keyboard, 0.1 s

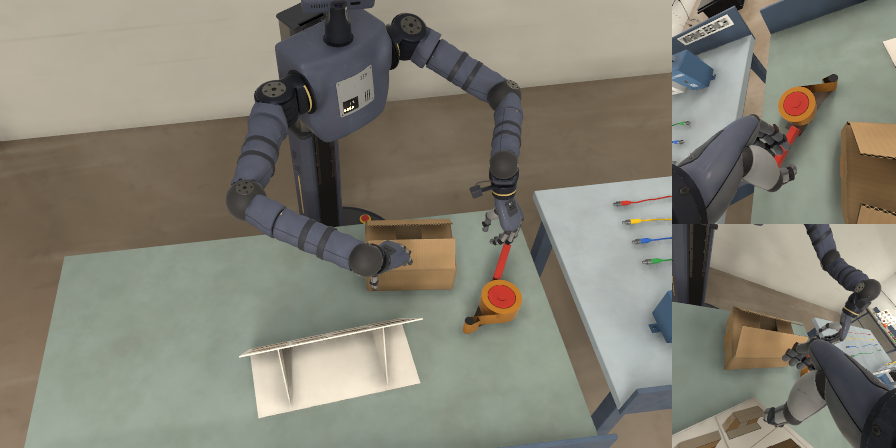R 67 1260 837, 1 100 2, 57 -2 82, 78, tips 15 1 124, 21 94 126, 4 93 125, -12 94 122, -28 95 107. L 363 1337 1002, -28 94 18, -55 -31 78, 22, tips 15 -29 124, 21 -65 125, 4 -66 125, -12 -66 122, -27 -68 109. Base. Camera 2273, -3 79 62, 100 4 0

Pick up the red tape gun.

L> d7 f7 s5 i1 q4 j1
